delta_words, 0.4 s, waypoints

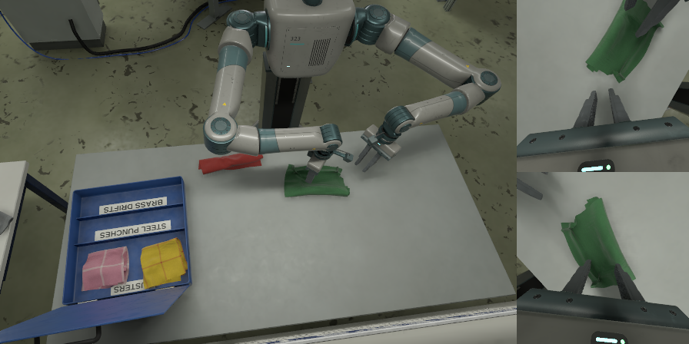R 252 1088 548, 0 100 1, -54 0 -84, 57. L 444 1072 582, -16 98 -13, -66 -1 75, 29. Base. Camera 2045, 3 89 45, 100 -4 0

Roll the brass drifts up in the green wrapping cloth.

R right 28 down 10 near 23 ccw 22 open 6 L right 8 up 6 near 22 tipnear 4 cw 22 tipleft 8 B500500500
